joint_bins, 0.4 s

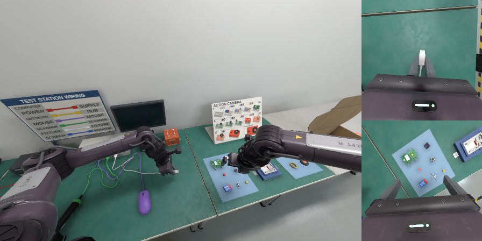R joints 108 43 -120 115 -62 -14 160, 496 -169 179, 34 0 -94, 0 -100 0, 110. L joints 54 51 -69 105 -68 -15 61, 453 131 90, 10 -33 -94, -95 -30 0, 15. Torso joints 787. Base. Camera 139 19 709, 76 17 -63, 22 -98 0

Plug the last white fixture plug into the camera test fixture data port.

128 128 128 128 128 128 128 255 132 122 135 120 126 105 200 0 128 128 128 128
